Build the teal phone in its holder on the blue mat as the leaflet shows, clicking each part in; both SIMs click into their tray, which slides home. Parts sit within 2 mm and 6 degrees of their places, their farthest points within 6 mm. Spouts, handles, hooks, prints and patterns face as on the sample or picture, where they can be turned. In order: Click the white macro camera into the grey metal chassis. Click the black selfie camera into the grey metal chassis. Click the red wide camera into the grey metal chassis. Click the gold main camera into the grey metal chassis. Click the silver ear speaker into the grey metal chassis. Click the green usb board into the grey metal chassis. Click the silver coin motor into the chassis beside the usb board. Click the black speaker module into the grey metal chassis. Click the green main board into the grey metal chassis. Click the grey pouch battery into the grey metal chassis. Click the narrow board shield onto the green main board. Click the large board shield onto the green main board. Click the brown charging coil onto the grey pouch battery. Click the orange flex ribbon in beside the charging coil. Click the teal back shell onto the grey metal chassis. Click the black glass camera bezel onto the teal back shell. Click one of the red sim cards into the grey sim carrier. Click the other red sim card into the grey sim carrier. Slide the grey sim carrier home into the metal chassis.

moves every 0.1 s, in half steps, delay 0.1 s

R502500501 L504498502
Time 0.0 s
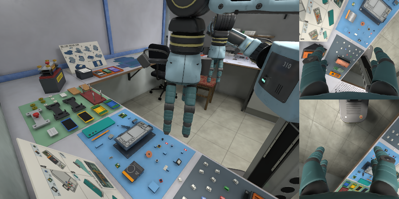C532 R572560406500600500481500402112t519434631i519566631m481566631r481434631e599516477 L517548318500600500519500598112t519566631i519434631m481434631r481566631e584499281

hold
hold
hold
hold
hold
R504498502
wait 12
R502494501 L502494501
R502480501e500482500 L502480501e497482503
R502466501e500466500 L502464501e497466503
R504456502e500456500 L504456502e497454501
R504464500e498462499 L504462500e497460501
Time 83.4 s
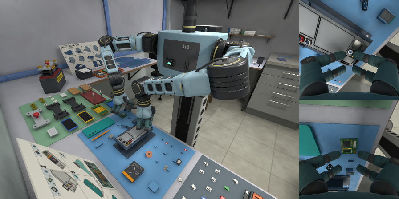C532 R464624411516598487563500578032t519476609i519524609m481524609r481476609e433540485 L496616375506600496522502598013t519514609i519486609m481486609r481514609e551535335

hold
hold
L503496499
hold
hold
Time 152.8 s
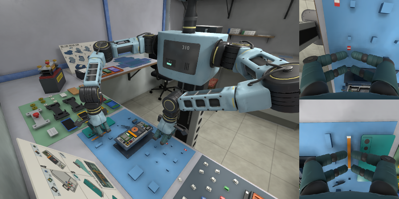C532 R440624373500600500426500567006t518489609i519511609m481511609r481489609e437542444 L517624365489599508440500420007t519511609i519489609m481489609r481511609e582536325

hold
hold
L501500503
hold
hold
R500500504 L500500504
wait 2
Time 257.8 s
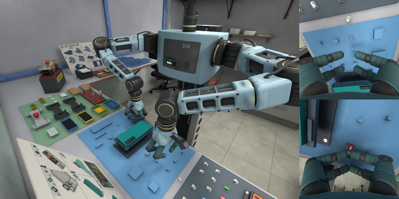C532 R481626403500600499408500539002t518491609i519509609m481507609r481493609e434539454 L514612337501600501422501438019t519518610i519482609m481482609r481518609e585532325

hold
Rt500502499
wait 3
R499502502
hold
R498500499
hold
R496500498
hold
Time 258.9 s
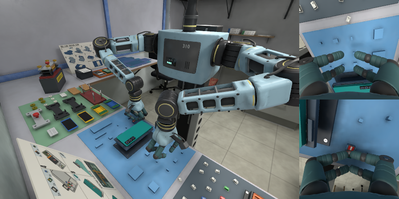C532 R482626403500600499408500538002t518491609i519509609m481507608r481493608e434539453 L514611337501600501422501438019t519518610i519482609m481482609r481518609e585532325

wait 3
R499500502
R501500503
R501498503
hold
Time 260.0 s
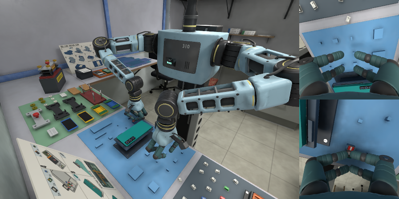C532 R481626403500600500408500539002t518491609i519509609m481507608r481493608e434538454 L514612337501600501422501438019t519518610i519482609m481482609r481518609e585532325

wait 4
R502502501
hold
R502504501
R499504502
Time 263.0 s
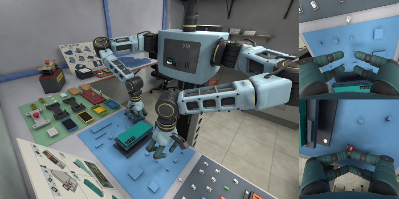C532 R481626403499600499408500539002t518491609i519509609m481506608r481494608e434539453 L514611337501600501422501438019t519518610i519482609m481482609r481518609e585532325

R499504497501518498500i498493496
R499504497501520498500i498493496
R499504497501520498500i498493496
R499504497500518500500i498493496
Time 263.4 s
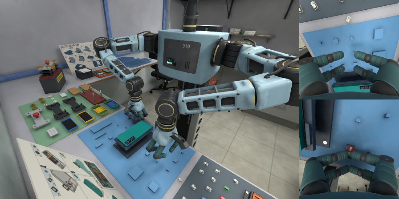C532 R482626403500600499411500546002t518491609i519509609m481506608r481494608e434539453 L514611337501600501422501438019t519518610i519482609m481482609r481518609e585532325

R497504497500514500500i498493496
Ri498493496
Ri498493496
Ri498493496
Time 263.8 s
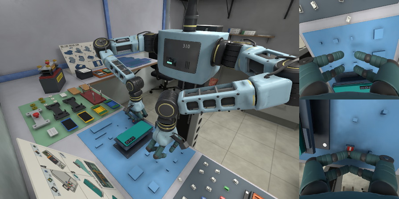C532 R482626402499600499415500553003t518491609i519509609m481506608r481494608e434540453 L514611337501600501422501438019t519518610i519482609m481482609r481518609e585532325

Ri498493496
Ri498493496
Ri498493496
Ri498493496
Ri498493496
R498504499i498493496
R500504500t500504498i498495498m500497498r500503498
R499502502t500501499i499498499m500499499r500501499
Rt500499500i500501500m500501500r500499500
R499500502t500498500i500502500m500502500r500498500
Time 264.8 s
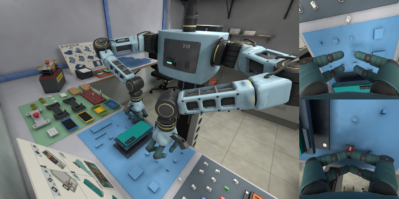C532 R482626403499600499416500554003t518490609i519509609m481507608r481494608e434540453 L514612337501600501422501438019t519518610i519482609m481482609r481518609e585532325

R501496503
R503492503
R505490504i500500501
R503490503m500502500r500498500
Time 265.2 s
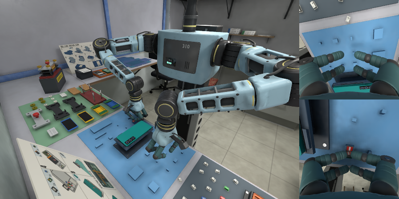C532 R482626403500600499416500554006t518489609i519511609m481508608r481492608e434540454 L514612337501600501422501438019t519518610i519482609m481482609r481518609e585532325

R503492503m500502501r500497501
Rm500502501
R501498503
hold
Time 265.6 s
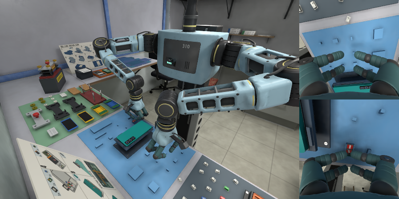C532 R482625403500600499416500554006t518489609i519510609m481510609r481489609e434539454 L514612337501600501422501438019t519518610i519482609m481482609r481518609e585532325

hold
R503502503503502499500
R503506503503504499500
R505508504
R503508503
R503506503500502500500
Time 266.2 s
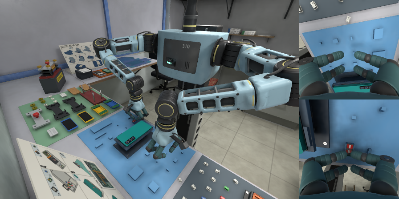C532 R482625403500600501417500555006t518489609i519510609m481510609r481489609e434540453 L514612337501600501422501438019t519518610i519482609m481482609r481518609e585532325

hold
R501502503
Rt500505500i500495500m500495500r500505500
R500502500
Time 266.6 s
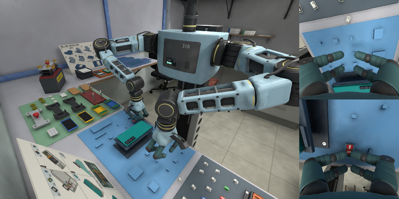C532 R483626403500600501417500556005t518489609i519510609m481510609r481489609e434540453 L514612337501600501422501438019t519518610i519482609m481482609r481518609e585532325

R500504500t500501500i500495500m500495500r500505500
Ri500499499m500500499r500500499
R500506500t500501499i500497498m500498498r500502498
Rt500503498i500495496m500496496r500504496
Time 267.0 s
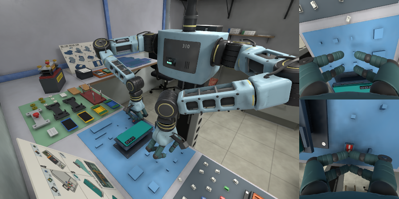C532 R482626404500600500417500556000t518491609i519507609m481507609r481493609e434540453 L514611337501600501422501438019t519518610i519482609m481482609r481518609e585532325

Rm500495496r500505496
Rt500503499i500494497
Rm500495497r500505497
hold
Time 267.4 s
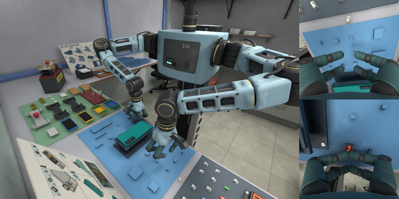C532 R482627403500600500417500556000t518494607i519505607m481506608r481494608e434540453 L514612337501600501422501438019t519518610i519482609m481482609r481518609e585532325

hold
R502500501t500502499
R502498501t500501500i500498499m500497498r500503498
Rt500497501i500502500m500502500r500498500
R503496503t500496501i500505501m500505501r500495501
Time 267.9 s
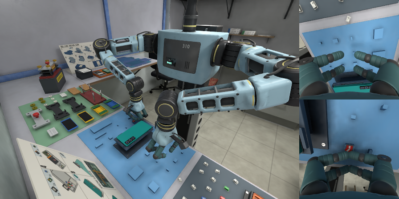C532 R482627403500600501417500556000t518494607i519506608m481506608r481494608e434540453 L514612337501600501422501438019t519518610i519482609m481482609r481518609e585532325

R503494503t500496501i500505501
R504494506t500497501
R504492506
R502490505
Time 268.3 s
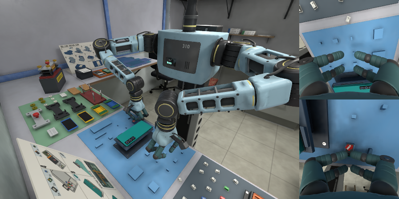C532 R483626403500600501417500556005t518489608i519510609m481510609r481490609e434540453 L514612337501600501422501438019t519518610i519482609m481482609r481518609e585532325

R500484500
R499480497
R496480494
R496484494
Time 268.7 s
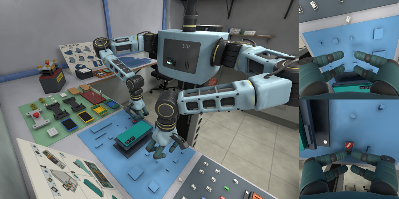C532 R483624403500600501417500556006t518489609i519511609m481511609r481489609e434539454 L514612337501600501422501438019t519518610i519482609m481482609r481518609e585532325

R496492494
R497496497
hold
hold
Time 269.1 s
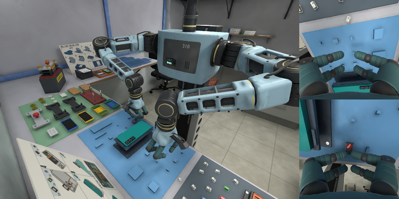C532 R482622402500600501417500556006t518489609i519511609m481511609r481489609e434538454 L514612337501600501422501438019t519518610i519482609m481482609r481518609e585532325

hold
R499498502500488500500
R495498502500472500500
R490498502500442500500e501486498
R485498500502416501500e499480497
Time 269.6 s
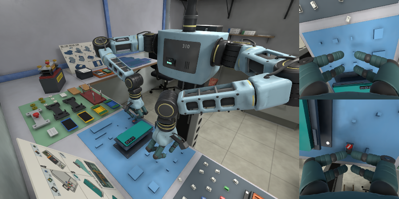C532 R482622402500600501414500551006t518489609i519511609m481511609r481489609e434538454 L514612337501600501422501438019t519518610i519482609m481482609r481518609e585532325

R483498499503398499500e499478497
R482498496503394499500e500480496
R485498495500410500500
R488500497500434500500
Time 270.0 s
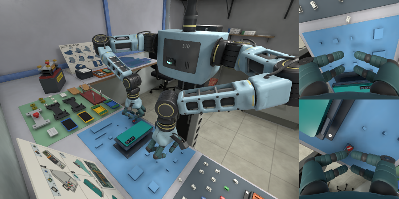C532 R479622402500600502400500504006t518489609i519511609m481511609r481489609e434535454 L514612337501600501422501438019t519518610i519482609m481482609r481518609e585532325

R494502499500462500500
R497504501
R500506500
hold
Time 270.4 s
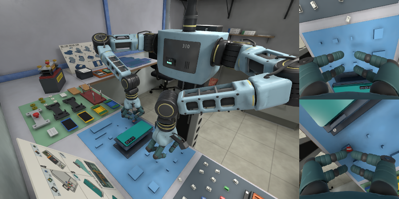C532 R477622402500600502403500474006t518489609i519511609m481511609r481489609e434534453 L514612337501600501422501438019t519518610i519482609m481482609r481518609e585532325

hold
hold
R501500503
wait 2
R503506503
R503512503
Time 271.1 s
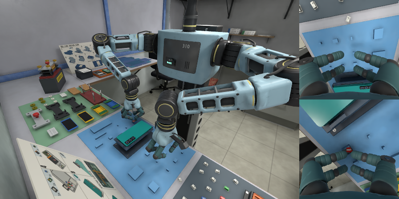C532 R477623401500600502403500474006t518489609i519511609m481511609r481489609e434534453 L514612337501600501422501438019t519518610i519482609m481482609r481518609e585532325

R505516504
R504516502498502499500
R504514502
R501510503
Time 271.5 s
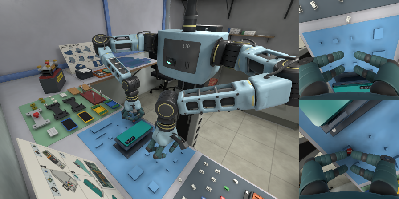C532 R478625402500600502403500474006t518489609i519511609m481511609r481489609e434535453 L514612337501600501422501438019t519518610i519482609m481482609r481518609e585532325

hold
hold
hold
Ri500500501
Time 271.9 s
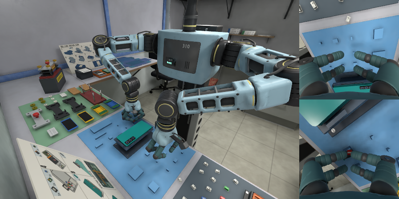C532 R478626402500600501403501475006t518489609i519511609m481511609r481489609e434536453 L514612337501600501422501438019t519518610i519482609m481482609r481518609e585532325

Rt500500501
hold
hold
hold
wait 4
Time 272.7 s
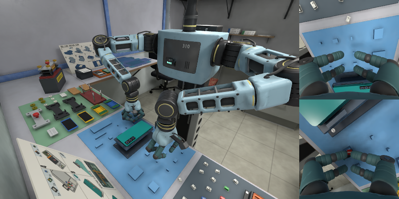C532 R478626402500600501403501475005t518489609i519510609m481511609r481489609e434536453 L514612337501600501422501438019t519518610i519482609m481482609r481518609e585532325

Ri500501501
hold
hold
hold
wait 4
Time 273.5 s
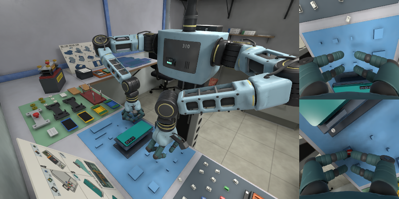C532 R478626402500600501403501475005t518489609i519511609m481511609r481489609e434536453 L514612337501600501422501438019t519518610i519482609m481482609r481518609e585532325

hold
hold
hold
hold
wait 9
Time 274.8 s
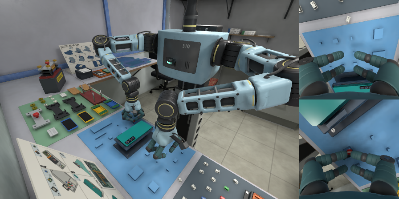C532 R478626402500600501403501475005t518489609i519511609m481511609r481489609e434536453 L514612337501600501422501438019t519518610i519482609m481482609r481518609e585532325

hold
Ri500501500
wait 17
R502502501
R500504500
hold
hold
Ri500500501
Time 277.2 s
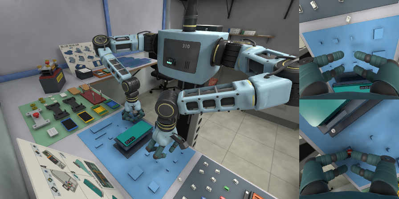C532 R478626402500600501403501475005t518490609i519511608m481511609r481489609e434536453 L514611337501600501422501438019t519518610i519482609m481482609r481518609e585532325

Rt500504501i500496501m500495500r500505500
hold
Rt500504500i500496500m500495500r500505500
Rt501500500i500499500m500500499r500500499
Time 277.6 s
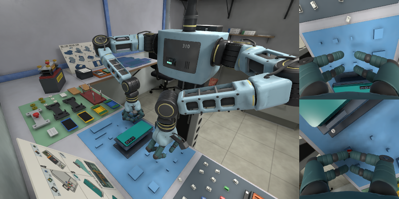C532 R478626402500600501403501475000t518492609i519508609m481508609r481492609e434536453 L514612337501600501422501438019t519518610i519482609m481482609r481518609e585532325

Rt500501499i500499499m500499498r500501498
hold
hold
hold
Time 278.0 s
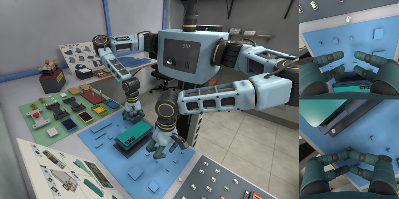C532 R478626402500600501403501475000t519493608i519507608m481507608r481493608e434536453 L514612337501600501422501438019t519518610i519482609m481482609r481518609e585532325

R499500502
R499498502
R499496502
R499492502
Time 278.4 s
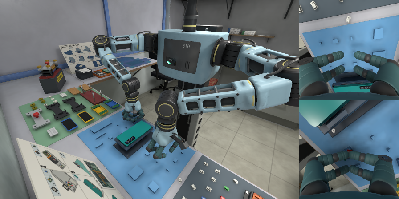C532 R478626402500600501403501475000t518492608i519507608m481507608r481493608e434536453 L514612337501600501422501438019t519518610i519482609m481482609r481518609e585532325

R499490502
R502490501499498502500m500498499
R501492503499492502500i500499499r500502499
R501494503500482500500
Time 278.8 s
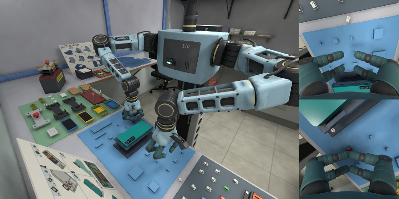C532 R477625402500600501403500475000t518493608i519507608m481507608r481493608e434536453 L514612337501600501422501438019t519518610i519482609m481482609r481518609e585532325

R498496504500470500500
R498498504500460500500
R496498505499452502500
R496498505499446502500
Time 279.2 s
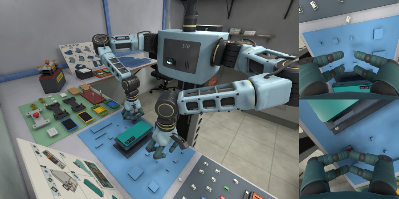C532 R477625402500600501408500462000t518493608i519507608m481506608r481493608e434535453 L514612337501600501422501438019t519518610i519482609m481482609r481518609e585532325

R496498505499446502500
R497498503500448500500
R498500504500456500500
R499500502500464500500
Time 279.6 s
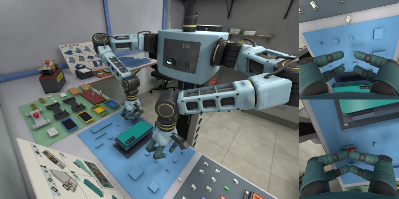C532 R476624402499600501423499436000t518493608i519507608m481506608r481493608e434534454 L514612337501600501422501438019t519518610i519482609m481482609r481518609e585532325

R499500502500476500500
hold
hold
hold
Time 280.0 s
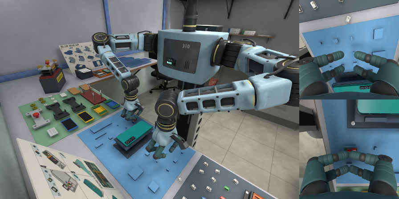C532 R476624402499600501435500424000t518493608i519507608m481506608r481493608e434533454 L514612337501600501422501438019t519518610i519482609m481482609r481518609e585532325

hold
R500502500500490500500
R498504499498482499500
R498506499498480499500
R498506499498484499500
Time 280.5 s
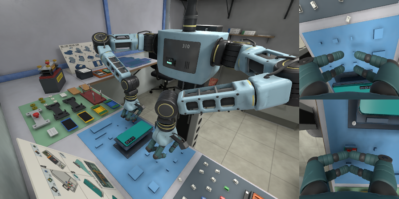C532 R476625402499600500439500420000t518493608i519507608m481506608r481493608e434533454 L514612337501600501422501438019t519518610i519482609m481482609r481518609e585532325

R500504500500490500500
R500504500
hold
hold
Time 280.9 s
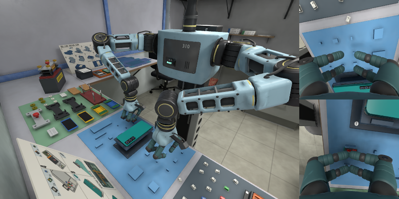C532 R476626402499600500444499417000t518493608i519507608m481506608r481493608e434533453 L514612337501600501422501438019t519518610i519482609m481482609r481518609e585532325

Rt501500500i500500501m500499500r500501500
R501498503t500498501i500502501m500502501r500498501
Rt500497501i500503501m500504501r500496501
hold
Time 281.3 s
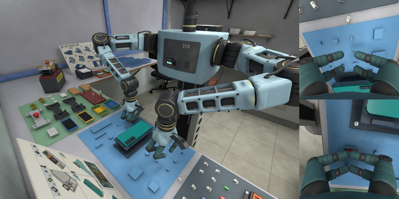C532 R476626402499600500444500417000t519492609i519508609m481507608r481493608e434533453 L514612337501600501422501438019t519518610i519482609m481482609r481518609e585532325

Rt500498500i500502500
hold
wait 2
R502496501
R502494501
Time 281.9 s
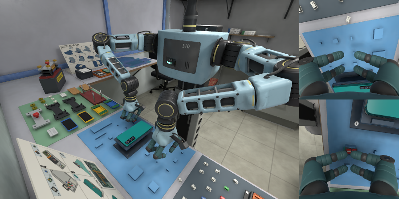C532 R476626402499600500444500417005t519489609i519510609m481510609r481489609e434533454 L514612337501600501422501438019t519518610i519482609m481482609r481518609e585532325

R502490501
R501488503e500486500
R501488503e500488500
R501490503
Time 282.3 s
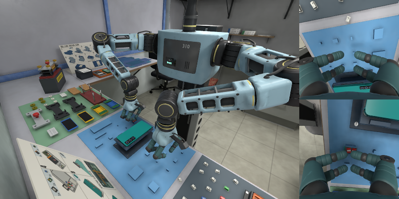C532 R476624402499600500444499417005t519489609i519510609m481510609r481489609e434532454 L514612337501600501422501438019t519518610i519482609m481482609r481518609e585532325

hold
hold
hold
R500502500500498500500t500505500i500495500m500495500r500505500
R503504499501494498500
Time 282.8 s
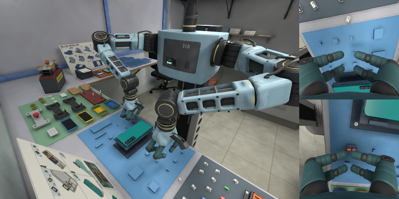C532 R476623402499600500444500417003t519491609i519510609m481510609r481490609e434531454 L514612337501600501422501438019t519518610i519482609m481482609r481518609e585532325

R503508499t500505500i500495500m500495500r500505500
R503508499501494498500t500501499i500499499m500498499r500502499
Rt500502498i500497498m500497498r500503498
R501504503
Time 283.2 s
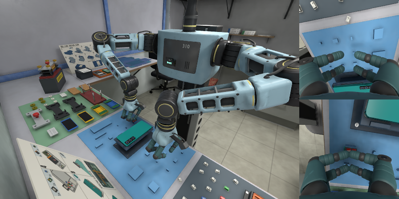C532 R476625402500600501447500415000t519494609i519507609m481506610r481493610e434532453 L514612337501600501422501438019t519518610i519482609m481482609r481518609e585532325

R501504503m500497498r500503498
Rt500502499
R502504501
R502504501
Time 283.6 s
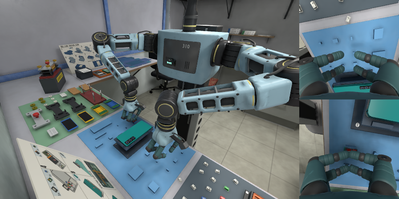C532 R476625402500600501447501415000t519494609i519506609m481506609r481494609e434532453 L514612337501600501422501438019t519518610i519482609m481482609r481518609e585532325

hold
hold
R501500503500504500500
R501500503500506500500t500501499
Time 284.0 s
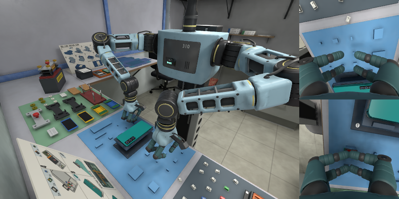C532 R476626401500600501447501415000t519494609i519506609m481506609r481494609e434533453 L514612337501600501422501438019t519518610i519482609m481482609r481518609e585532325

R500500504500512500500m500498498r500502498
R501500503500514500500i500498498
R503500503500516500500t500502499i500497498m500497498r500503498
R503498503500516500500t500504497i500495496m500494496r500506496
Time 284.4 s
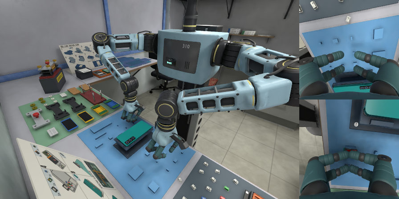C532 R476626402500600501442501419000t519494609i519506609m481506609r481493609e434533453 L514612337501600501422501438019t519518610i519482609m481482609r481518609e585532325

R503498503500514500500t500505497i500493495m500493495r500507495
Ri500493496
R501500503500506500500r500506496
Ri500494496m500494496
